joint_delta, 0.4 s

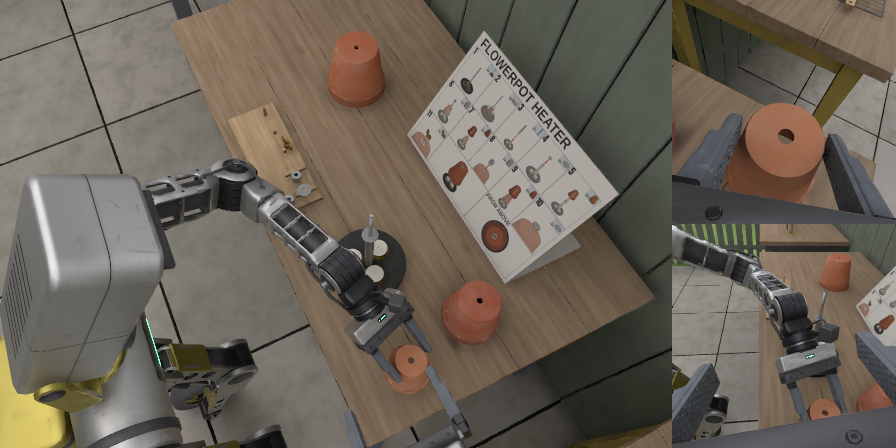R joints 40 53 1 108 -55 90 -50, 382 -213 344, 8 93 -35, 97 1 25, 110. L joints 60 15 -71 94 -119 46 0, 468 -143 110, 26 -78 -57, -95 -32 0, 65. Torso joints 394. Base. Camera 290 -289 1079, 16 41 -90, 91 -42 -3

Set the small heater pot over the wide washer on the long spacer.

R500500500500500500500500 L536606563673487600631488 B500500500
